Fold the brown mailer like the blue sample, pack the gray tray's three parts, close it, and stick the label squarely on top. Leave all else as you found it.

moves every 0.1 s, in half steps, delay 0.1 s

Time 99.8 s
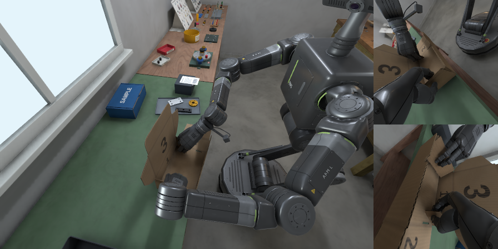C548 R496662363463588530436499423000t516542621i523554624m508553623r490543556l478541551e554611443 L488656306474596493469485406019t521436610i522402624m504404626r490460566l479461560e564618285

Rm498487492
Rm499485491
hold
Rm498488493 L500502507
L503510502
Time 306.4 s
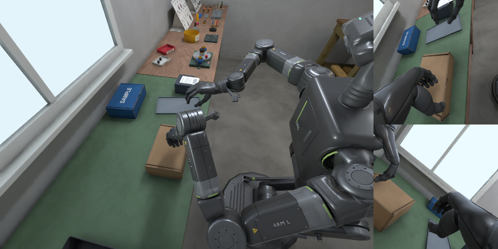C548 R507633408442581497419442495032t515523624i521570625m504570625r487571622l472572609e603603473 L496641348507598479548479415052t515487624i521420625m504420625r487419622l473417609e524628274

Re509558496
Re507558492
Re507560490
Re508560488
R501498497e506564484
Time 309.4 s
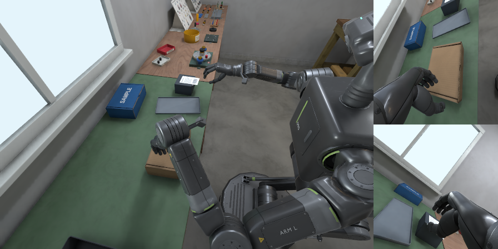C548 R532633459432572513430430514032t515523624i521570625m504570625r487571622l472572609e654639461 L483636335507598479548478415052t515487624i521420625m504420625r487419622l473417609e524624268

R522518573502510505500 L478488475
R495538553502508504500 L479488477
R470554535 L479490477
R449568523 L486494484
R446570516
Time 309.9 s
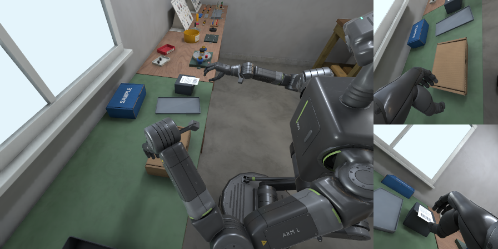C548 R532641475431569519433428518032t515523624i521570625m504570625r487571622l472572609e659641458 L478633330507598479548478415052t515487624i521420625m504420625r487419622l473417609e524621266

R464546507
hold
hold
R503496497
L501498497
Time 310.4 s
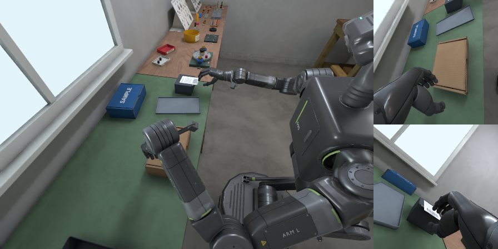C548 R525650476431569519433428518032t515523624i521570625m504570625r487571622l472572609e652646457 L478633330507598479548479415052t515487624i521420625m504420625r487419622l473417609e524621266

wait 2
R502496499 L501498497
hold
R504496498
hold
L501498497
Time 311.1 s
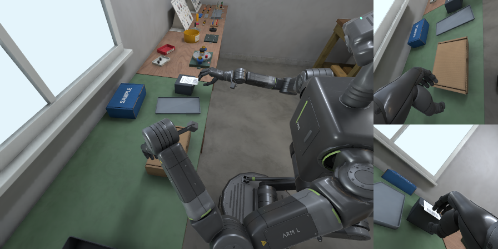C548 R525650476431570519433428518032t515523624i521570625m504570625r487571622l472572609e652646457 L477633330507598479548478415052t515487624i521420625m504420625r487419622l473417609e524621266

hold
R497500499
R492506501
R485510505500498500500
R475506507
R467500508
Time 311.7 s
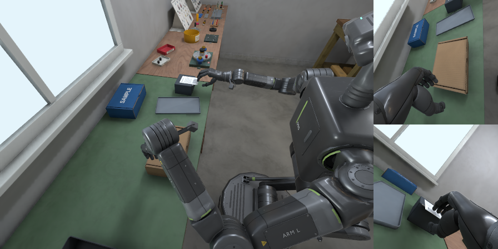C548 R522651477431570518432428517032t515523624i521570625m504570625r487571622l472572609e649646458 L477633330507598479548478415052t515487624i521420625m504420625r487419622l473417609e524621266

R464498507
R474496505
R487496501
hold
hold
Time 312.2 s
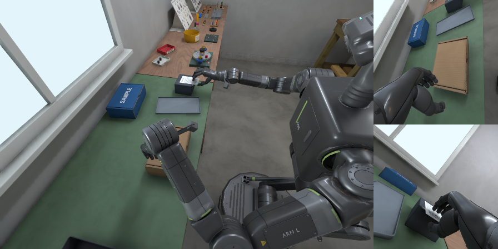C548 R516652479431570518432428517032t515523624i521570625m504570625r487571622l472572609e643647459 L477633330507598479548478415052t515487624i521420625m504420625r487419622l473417609e524621266

hold
Rt500502500i500498500m500497500r500497500l500497500
Rt500504500i500495500m500495500r500495500l500495500
Rt500504500r500495500l500495500
Rt500504500i500495500m500495500r500494500l500495500
Rt500504500i500495500m500495500r500494500l500495500
Ri500495500m500495500r500494500l500494500
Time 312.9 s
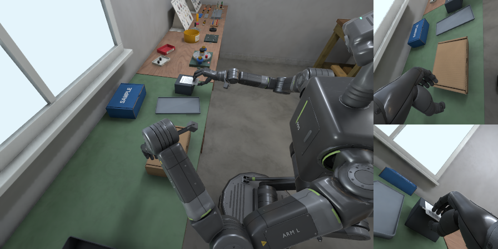C548 R516652479431570518433428517022t515528624i521565625m504565625r487565622l472567609e643647459 L477633330507598479548478415052t515487624i521420625m504420625r487419622l473417609e524621266

Rt500504500i500495500m500495500r500494500l500494500
Rt500504500i500495500m500495500r500494500l500494500
Rt500504500i500495500m500495500r500494500l500494500
Rt500504500i500494500m500500499r500494500l501494500
Rt500502500i500499500m500501499
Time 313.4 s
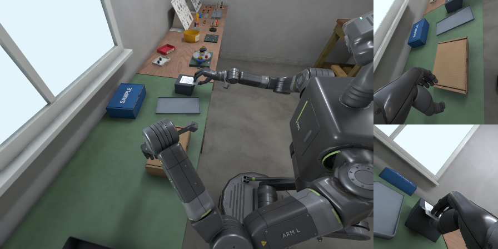C548 R516651479430569518433428517010t515533624i521557626m504559626r487555622l472557609e643647459 L477633330507598479548479415052t515487624i521420625m504420625r487419622l473417609e524621266

Rt500504499i500497499m500498499r500498499
Rt500507498i499496498m500496500r501497499
hold
Rt501508498i500494498m500496499r501497499l500499500
Rt501509497r500496498
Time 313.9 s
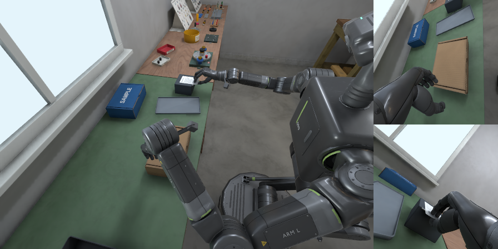C548 R516651479430569518433428517006t515535624i521555625m504557625r488553623l473553609e643647459 L477633329507598479548479415052t515487624i521420625m504420625r487419622l473417609e524621266

Rt501510497i500494498m500495498
Rt501510497
Ri499494498
hold
hold
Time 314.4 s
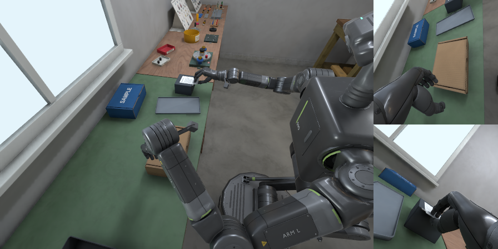C548 R516651479430569518433428516003t515537624i521555625m504556625r487553622l473552609e643647459 L477633329507598479548479415052t515487624i521420625m504420625r487419622l473417609e524621266

hold
R502502499
R505490498
R512476497
R521460493t501506499i500493498m500495498r501496498l500499500
